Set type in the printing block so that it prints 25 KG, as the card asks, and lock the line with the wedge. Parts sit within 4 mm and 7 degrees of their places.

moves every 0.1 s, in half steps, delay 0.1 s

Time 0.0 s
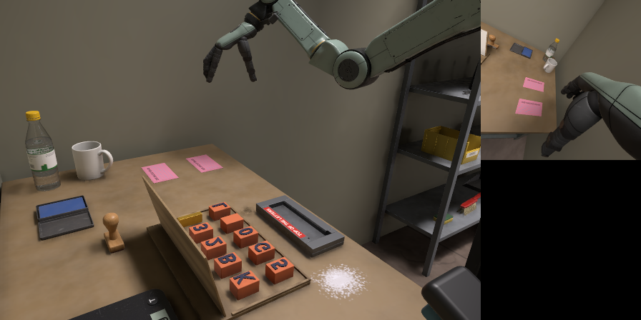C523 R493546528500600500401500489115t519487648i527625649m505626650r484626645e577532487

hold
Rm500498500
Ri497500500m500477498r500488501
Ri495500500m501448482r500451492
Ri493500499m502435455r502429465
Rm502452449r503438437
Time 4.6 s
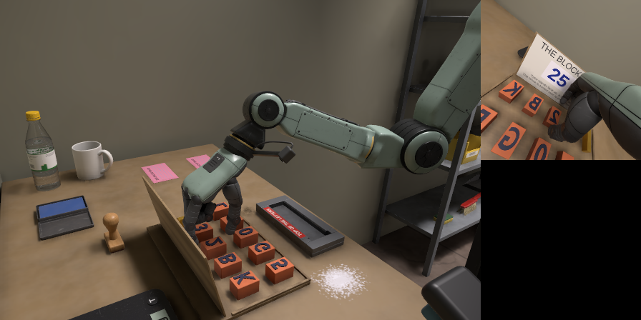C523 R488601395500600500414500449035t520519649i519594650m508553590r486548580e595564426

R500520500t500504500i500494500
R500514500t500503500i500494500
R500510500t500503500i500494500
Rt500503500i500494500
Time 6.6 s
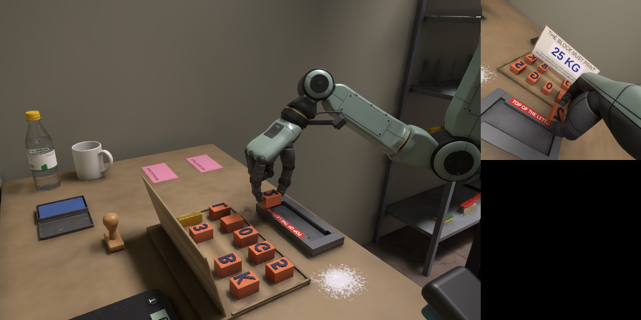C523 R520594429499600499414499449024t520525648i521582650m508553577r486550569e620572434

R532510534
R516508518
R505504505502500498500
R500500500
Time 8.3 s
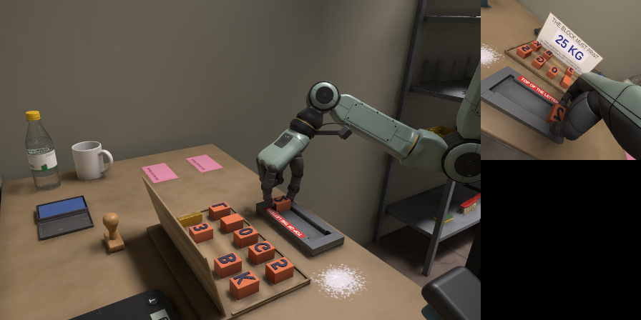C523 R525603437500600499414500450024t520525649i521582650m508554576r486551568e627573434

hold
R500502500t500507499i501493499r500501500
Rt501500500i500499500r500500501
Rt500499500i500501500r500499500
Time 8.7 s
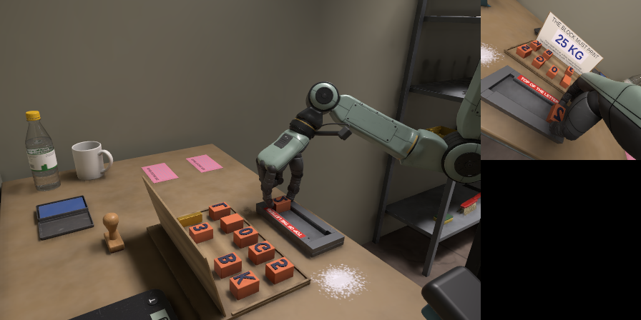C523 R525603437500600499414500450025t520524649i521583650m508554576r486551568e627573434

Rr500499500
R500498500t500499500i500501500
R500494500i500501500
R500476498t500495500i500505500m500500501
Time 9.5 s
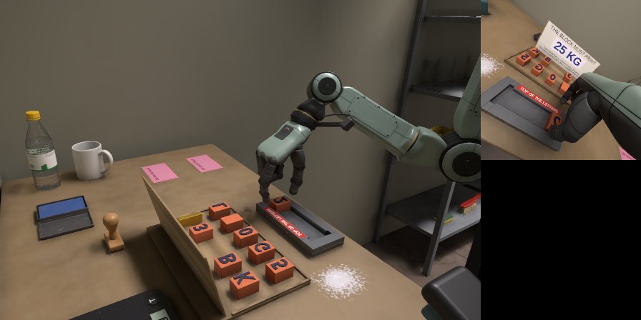C523 R525596431500600499414500450039t519515649i520595650m508552583r486549573e625572434

R491496396t500501500m500501505
R491500396r500499503
R493500396
R493500396500498500500r500500501
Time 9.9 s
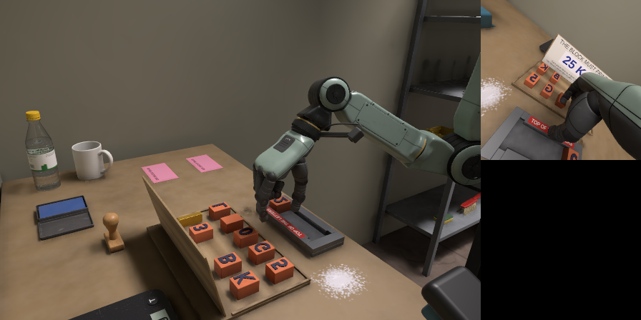C523 R522596409500600500414500450040t519516649i519596650m508553589r486548579e625572431

R491500398
R493506402
R494512410
R496520435
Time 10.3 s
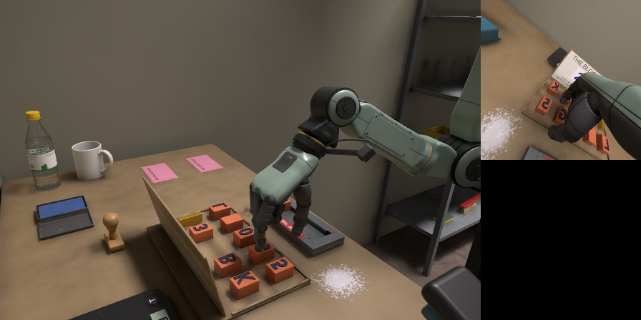C523 R521596387501600501414501449040t519516649i519596650m508553589r486548580e621572427

R497522461
R498516484
hold
hold
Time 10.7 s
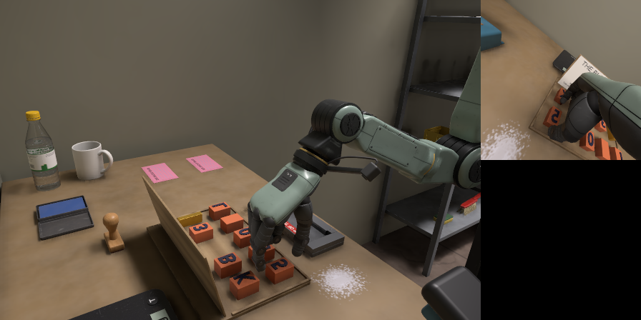C523 R520600379500600500414501449040t519516649i519596650m508553589r486548580e619571425

hold
hold
R500508500t500503500i500497500
R500516502t500505500i500495500
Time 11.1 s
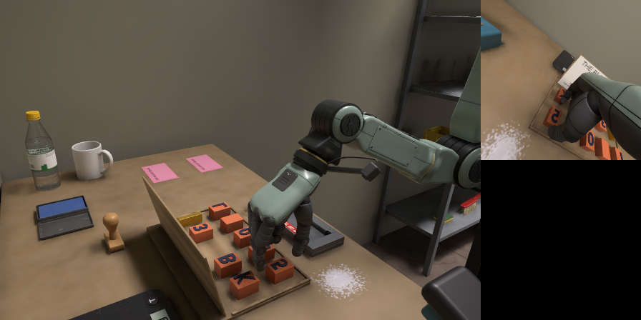C523 R520600379500600500414500449039t519516649i519596650m508553589r486548580e620571425

R502518502
R500516500t500504500i500494500
R500512498t500504500i500494500
R500506500i500494500
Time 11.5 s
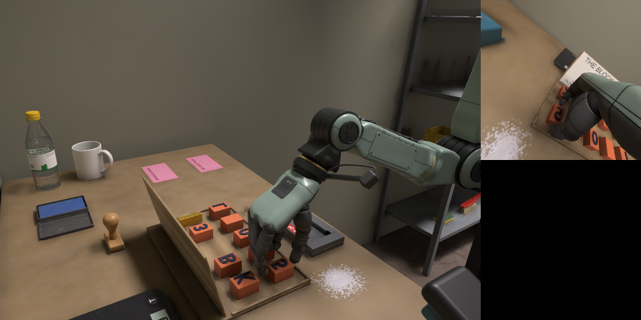C523 R520604379500600500414500449031t519521649i520590650m508553589r486548580e621572426

R500504500t500504500i500493500
Rt500504500i500493500
Rt500504500i501493500
R500496500i501495499
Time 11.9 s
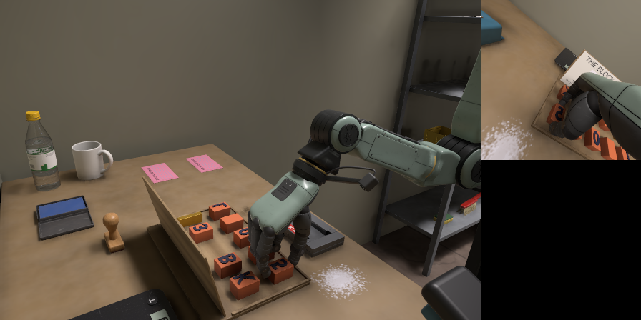C523 R520605379500600500414500449025t519524649i520584651m508553589r486548580e621572426

R500480500t501508499i502491498m500500497r500501497
R501462504t501513497i501487496m500500496r500500496
R503452521t501514497i501487497
R507452541t501515497i501486497m500500496r500500497
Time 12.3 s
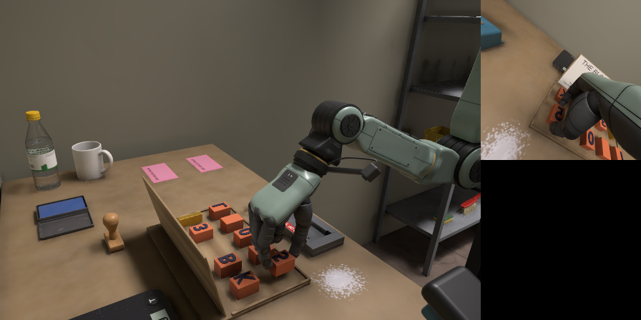C523 R520599380500600500414500449024t519524649i520582650m508553586r486549577e620572425

R511470568i502486497m500500496r500500497
R517490589r500500497
R518500597m500500496r500501497
R518500597m500500496r500501497
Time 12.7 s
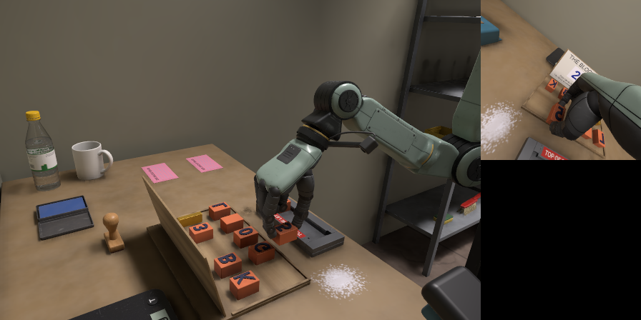C523 R523594396500600500414500449024t519525649i520582650m508553582r486548573e623572428

R518502597
R518502595m500500497r500501497
R518504591
R515506585m500501498r500501498
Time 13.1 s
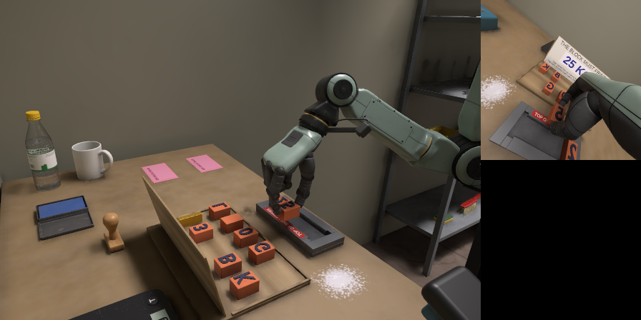C523 R527594417500600499414499449024t519525649i520582650m508553578r486550570e628573432

R512506564r500501498
R507508541
R503506521
hold
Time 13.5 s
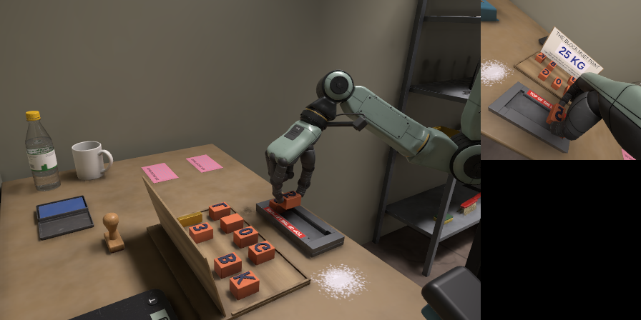C523 R530595429500600499414500449024t519525649i520582650m508554576r486551567e630573433

hold
hold
hold
R500508500
R500516500500502500500
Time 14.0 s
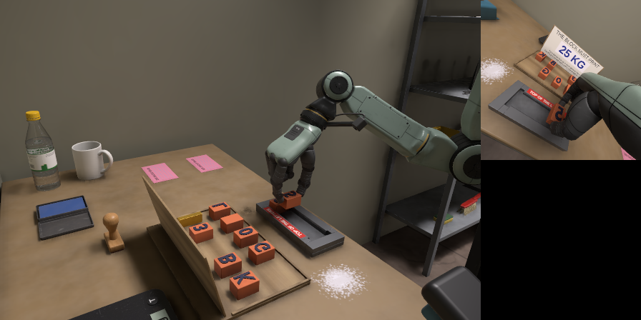C523 R530596429500600500414500449024t519525649i520582650m508554576r486551567e630573433

R500522502
R500524502500502500500
R500522502
R497520504
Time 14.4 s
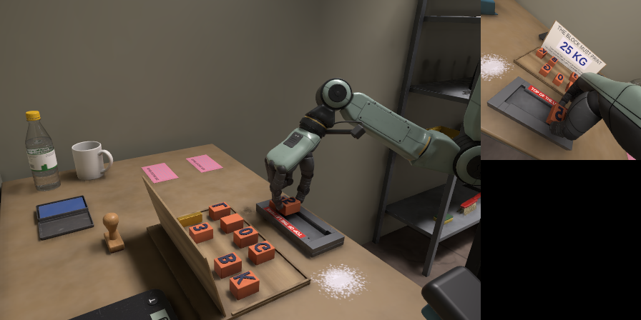C523 R530601430501600500413501450024t519525649i520582650m508554576r486551567e632573432

R497514506
R497508506
R497504506
hold
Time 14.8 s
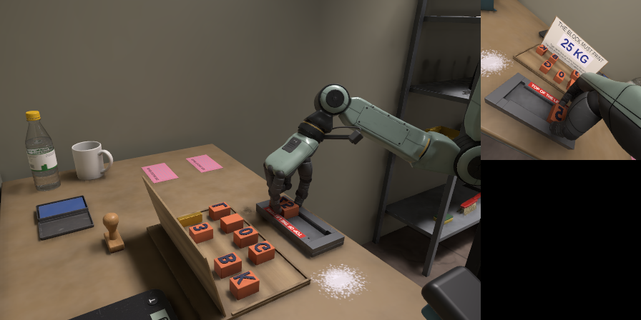C523 R529603431501600500413500450024t519525649i520582650m508554576r486551567e632573432

hold
R500500500
Rt501511499i502489498
Rt500504500i500496500
R500502500t500499500i500501500
hold
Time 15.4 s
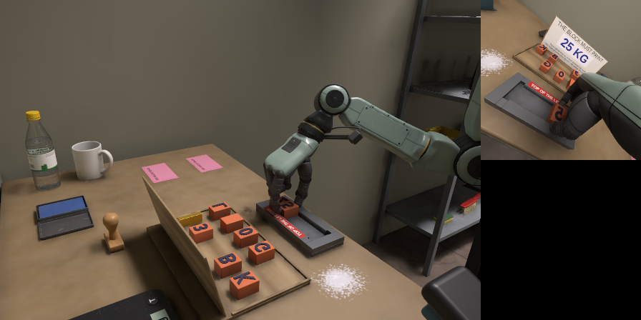C523 R529603431500600500413500450026t519524649i520583651m508554576r486551567e632573432

Ri500501500
R500500500t500499500i500501500
R500494500t500497500i499504500
R498476500t500493500i499509500m500499504r500499504
R492460497t500491500i500512499m500500507r500497507
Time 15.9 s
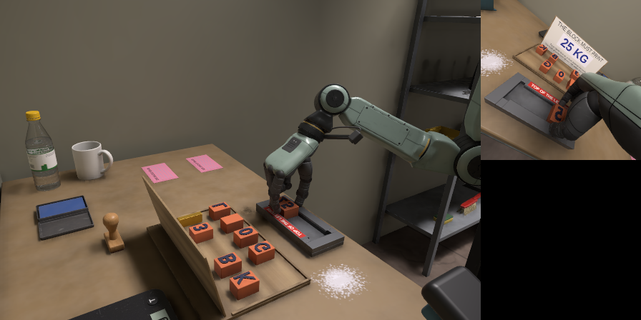C523 R529603431500600500413500450028t519522649i520585651m508554576r486551567e632573432

R464464485t500494500m500500507r500498509
R431478471t500498500i500504500m500500507r500499507
R412490462t500501500i500501500m500499506r500500505
R406498460500498500500t500502500m500499505r500500503
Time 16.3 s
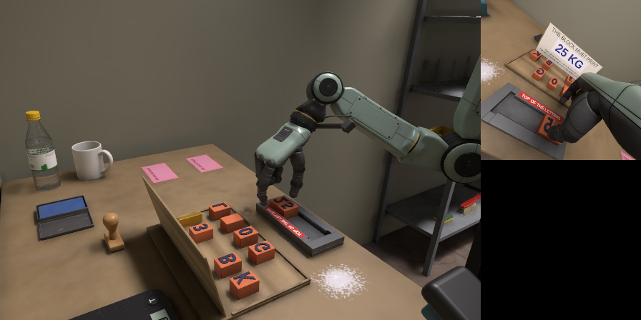C523 R519596427501600500413501450041t519514649i519597650m508553585r486549577e618571434

R408504460r500500502
R418510465m500500502
R443518476
R466522485499498504500
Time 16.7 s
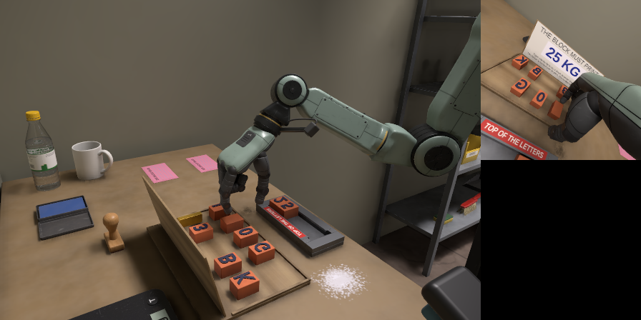C523 R502597420502600500414501449039t519516649i519596650m508553589r486549579e605568433

R485514494
R496504497
hold
hold
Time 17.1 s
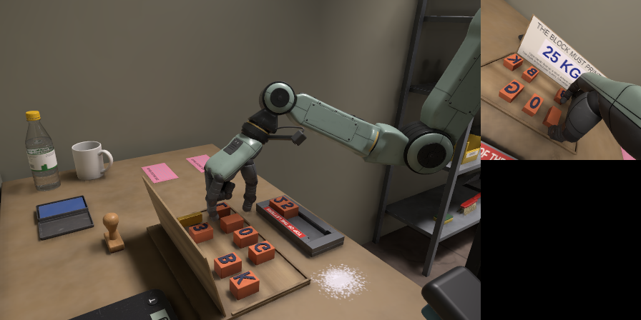C523 R497600418500600500414500449039t519516649i519596650m508553590r486549579e602567433

hold
R500510500t500501500i500498500
R502516500t500505500i500495500
R502518498
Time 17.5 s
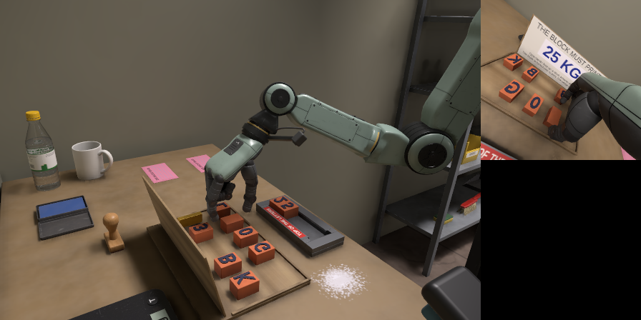C523 R497601418500600500414500449039t519516649i519596650m508553590r486549579e603567433

R500516500i500495500
R500512500t500504500i500495500
R500508500t500504500i500495500
Rt500504500i500495500
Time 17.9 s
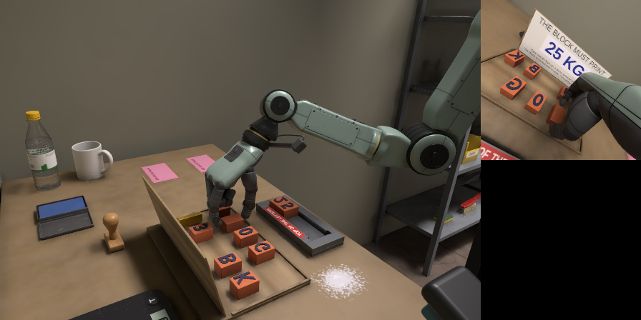C523 R497604417500600500414500449031t519521649i519590650m508553590r486549579e604568433

Rt500504500i500495500
Rt500504500i500495500
R500496500t501500500i500499500
R500476500t501505499i501496499m500500499
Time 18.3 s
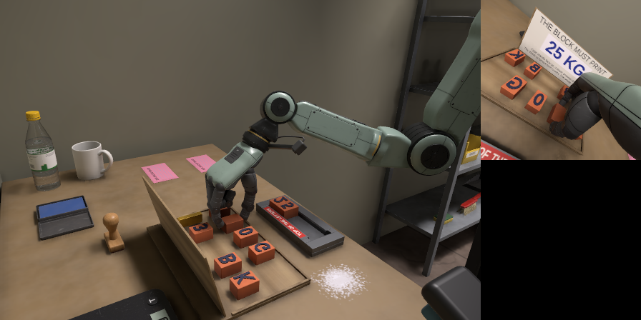C523 R497605417500600500414500449025t519525649i519585650m508553590r486549579e604568433

R504456501t501510498i501491498m500499496r500500497
R531450506t501513497i502488497
R565458511t500512498m500500496r500500496
R591476514t500512498i501487498m500500496r500500497
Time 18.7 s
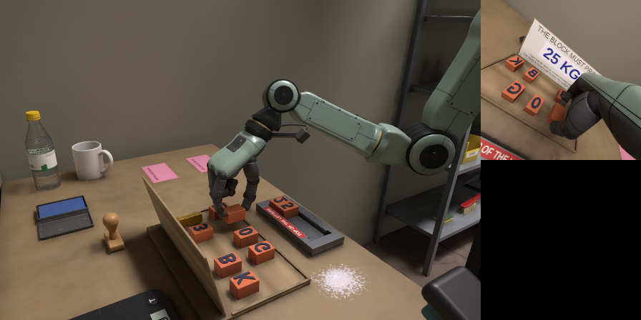C523 R500597418499600500414500449023t520526649i520585650m508552587r486549577e605568433

R607492518i501488498m500500496r500500497
R609502518t501513498m500500496r500500497
R601506517m500500496r500501497
R579510512
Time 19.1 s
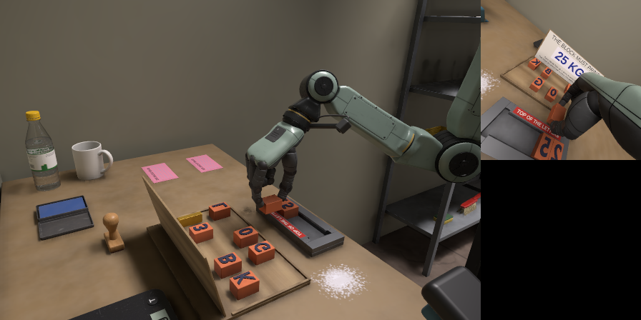C523 R521594421499600500414499449023t519526649i520584650m508552582r486549573e623572433

R555510509m500500496r500501497
R528508504
R508504501m500501498r500501497
hold
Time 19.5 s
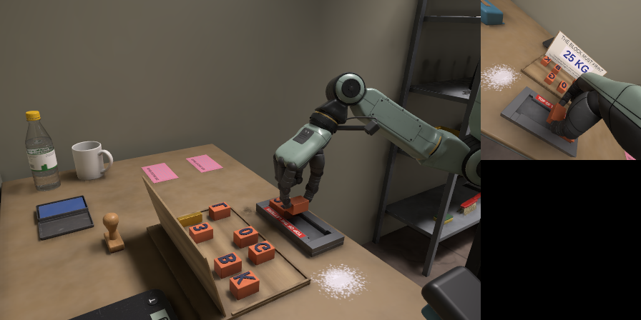C523 R534595423499600500414499449023t519526649i520584650m508552577r486550570e635573431

R500500500500500498500m500502499r500501498
R500500500
hold
hold
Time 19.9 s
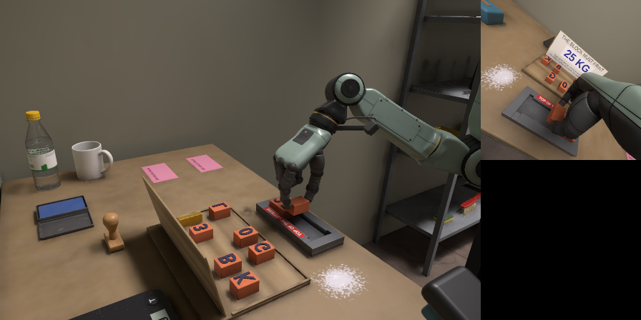C523 R534596423500600500414500449024t519526649i520584650m508554576r486551567e635573432

R500508500
R502516500
R502522500
R500524500
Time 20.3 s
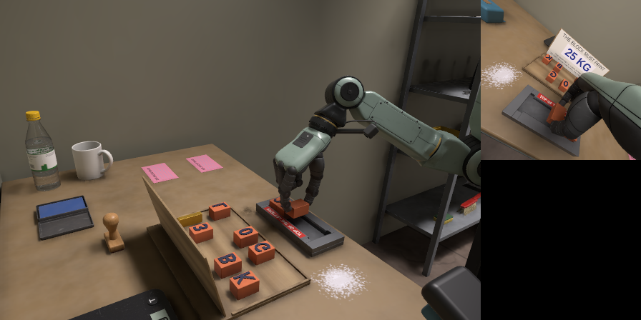C523 R534598423500600500414500449024t519526649i520584650m508554576r486551567e636573431

R500522502
R499520504
R497514506
R497508506
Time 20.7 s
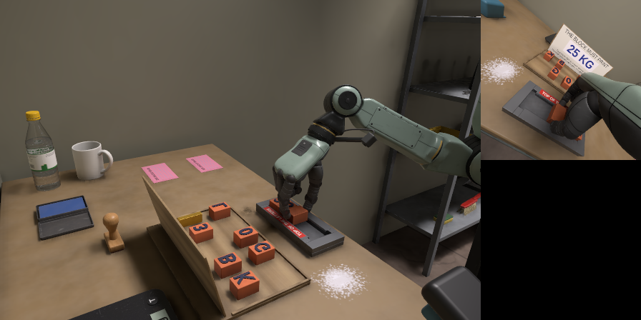C523 R534603424500600500414500449024t519526649i520584650m508554576r486551567e637573431

R497504504
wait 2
Rt500509498i501491498
R500502500t500503500i500497500
Rt500499500i500501500
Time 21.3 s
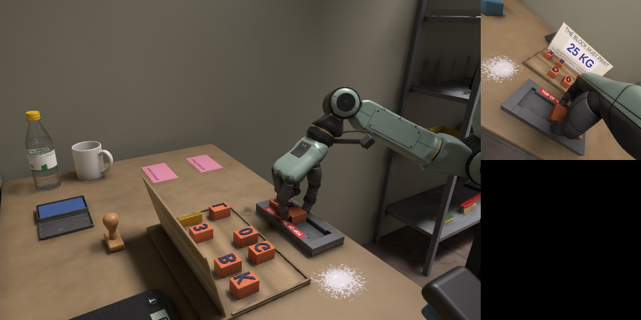C523 R534603424500600500414500449024t519526649i520584650m508554576r486551567e637573431

hold
R500500500i500501500
R500494500t500499500i500501500
R498474500t500497500i500503500
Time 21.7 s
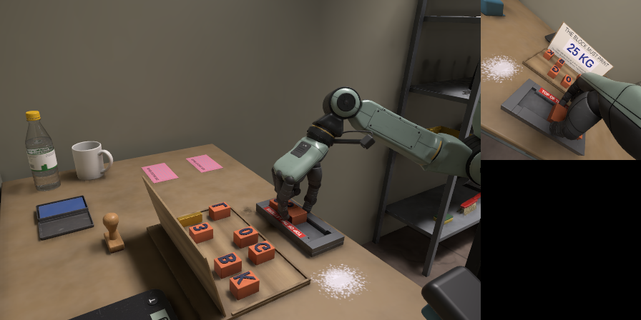C523 R534603424500600500414500449026t519524649i520586650m508554576r486551567e637573431

R495458491t500493500i500508500m500499504r500499503
R479464461t500492500i500510500m500498508r500498507
R461478428m500498509r500497508
R452490407500500500500m499499508r500498508
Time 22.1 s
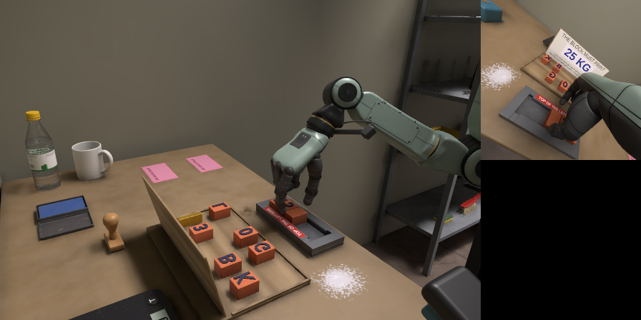C523 R532597421500600500414500449035t519519649i520593650m508553580r486550570e633573432

R448496402i500501500m499500506r500500506
R448500402
R448500402
R450498403m500500501r500500501
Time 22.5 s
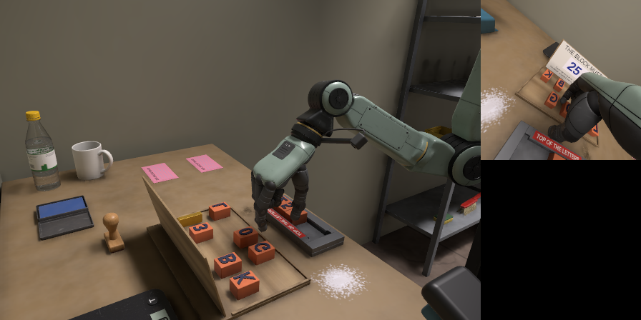C523 R520596400501600501414501449039t519516649i520596650m508552588r486549579e622572429

R450500403
R450504405
R455510413
R468518437
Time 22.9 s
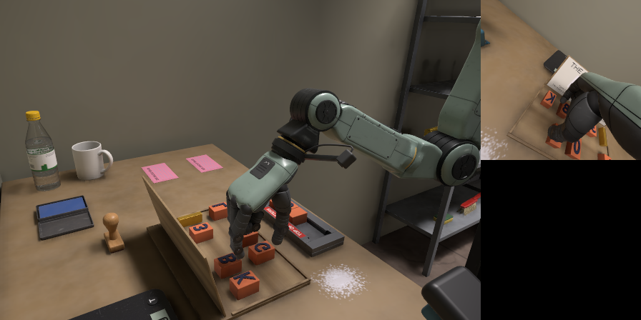C523 R509596379501600501414501449039t519516649i520596650m507552589r486549580e609569422

R481524463
R490516485
hold
hold
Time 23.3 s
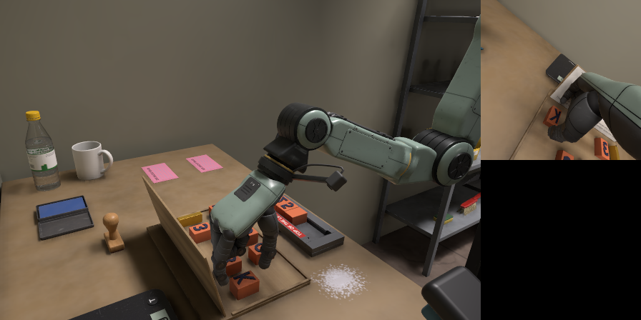C523 R504600369500600501414501449039t519516649i520596650m507552589r486549580e604567418

hold
hold
R500508500t500504500i500497500
R500516500t500505500i500495500
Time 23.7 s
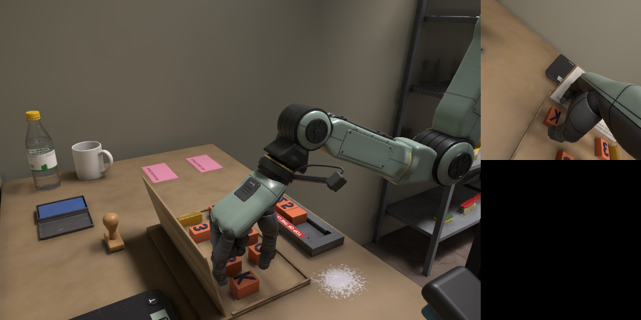C523 R504600369500600500414500449039t519516649i520596650m507552589r486549580e604567419

R500520500i500495500
R498518500t500504500i500495500
R500512500t500504500i500495500
R500506500t500504500i500495500
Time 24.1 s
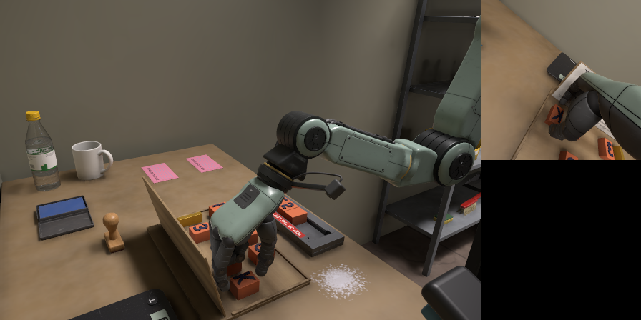C523 R503604369500600500414500449032t519520649i520591650m508552589r486549580e605567419

R500504500t500504500i500495500
Rt500499500i500495500
Ri500495500
R500494500i500494500
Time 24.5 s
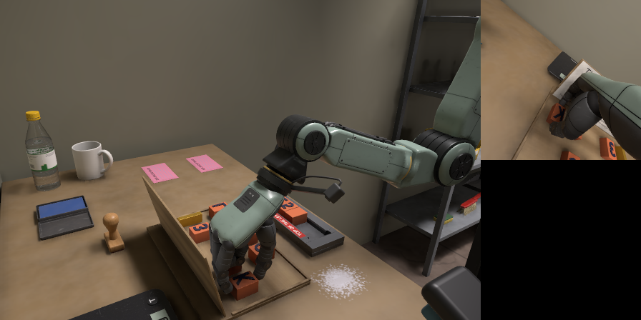C523 R503605369500600500414500449026t519523649i520586650m508552589r486549580e605567419

R500476500i500494500
R503458504i500494500
R517452524t501507499i501496499r500500499
R532458547t501513498i501493498m500500497r500500497
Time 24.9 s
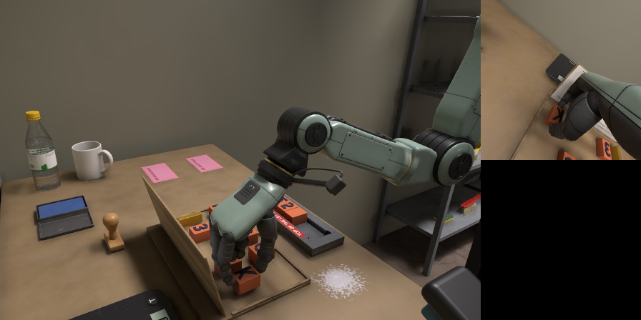C523 R504600370500600500414500449027t519521649i520581651m508552589r486549580e604567419

R549476569t502517497i502489496m500500496r500500496
R560492584t501515498
R563500589i502486497m500500496r500500497
R561500589m500500496r500500497
